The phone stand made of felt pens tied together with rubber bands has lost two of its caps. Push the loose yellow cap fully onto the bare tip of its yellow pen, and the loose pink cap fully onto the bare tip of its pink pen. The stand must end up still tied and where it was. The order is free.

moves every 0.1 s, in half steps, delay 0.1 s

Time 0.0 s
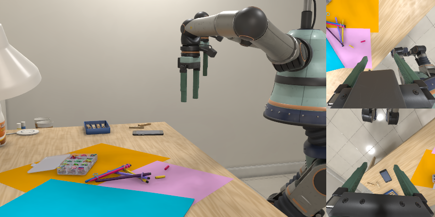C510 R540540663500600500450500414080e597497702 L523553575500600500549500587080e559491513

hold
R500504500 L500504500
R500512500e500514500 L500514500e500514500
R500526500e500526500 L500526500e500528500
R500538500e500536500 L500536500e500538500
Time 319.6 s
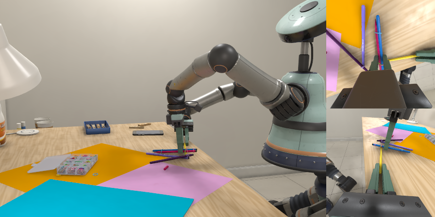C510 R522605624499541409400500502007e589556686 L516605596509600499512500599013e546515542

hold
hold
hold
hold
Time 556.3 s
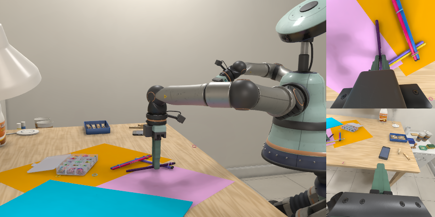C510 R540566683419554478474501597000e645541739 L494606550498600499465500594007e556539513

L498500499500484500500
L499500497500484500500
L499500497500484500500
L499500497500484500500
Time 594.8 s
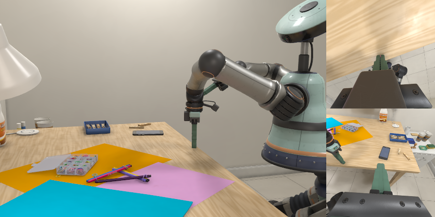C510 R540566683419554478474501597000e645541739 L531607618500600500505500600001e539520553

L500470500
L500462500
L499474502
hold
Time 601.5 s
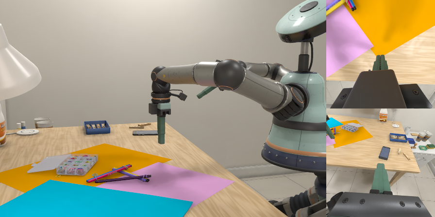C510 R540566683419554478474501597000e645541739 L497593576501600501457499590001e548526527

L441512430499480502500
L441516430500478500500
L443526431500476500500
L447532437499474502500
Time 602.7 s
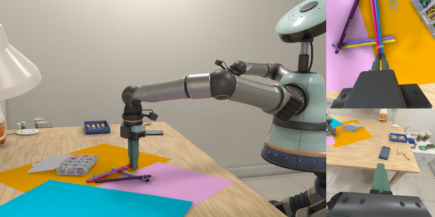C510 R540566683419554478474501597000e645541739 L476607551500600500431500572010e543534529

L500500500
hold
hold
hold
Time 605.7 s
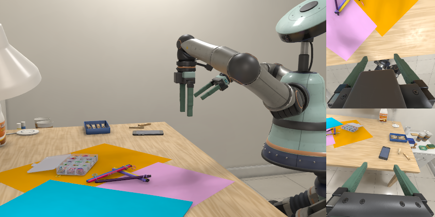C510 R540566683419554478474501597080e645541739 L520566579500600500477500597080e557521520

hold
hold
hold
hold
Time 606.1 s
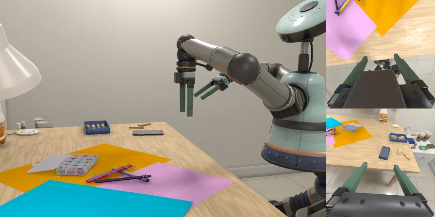C510 R540566683419554478474501597080e645541739 L520566579500600500477500597080e557521520

hold
hold
hold
hold
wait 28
done
